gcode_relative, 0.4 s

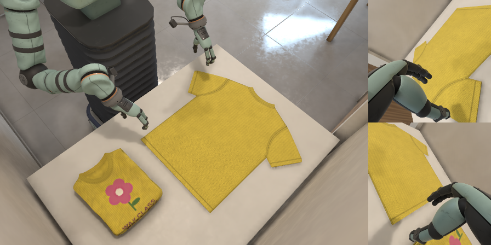R 425 -199 152, 0 0 -100, 93 37 0, 63, tips 13 3 105, 18 78 106, 3 79 105. L 377 163 152, 0 0 -100, -100 6 0, 62, tips 13 -3 105, 18 -78 105, 4 -78 105. Base. Camera 861 -428 996, -33 36 -87, 69 73 4

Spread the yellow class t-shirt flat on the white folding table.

T1 G91 G1 X16.0 Y14.9 Z-35.7 A0.1 B-0.2 C6.5 S52.2
T1 M100 (thumb) -0.7 -4.3 -0.2
T1 M100 (index) 0.0 0.0 -1.2
T1 M100 (middle) 0.0 -1.4 0.0
T2 G91 G1 X-2.7 Y9.8 Z-36.7 A0.1 B-0.4 C-1.0 S53.4
T2 M100 (thumb) 0.1 -3.2 0.0
T2 M100 (index) 0.0 5.4 -0.1
T2 M100 (middle) 0.1 1.9 -0.1
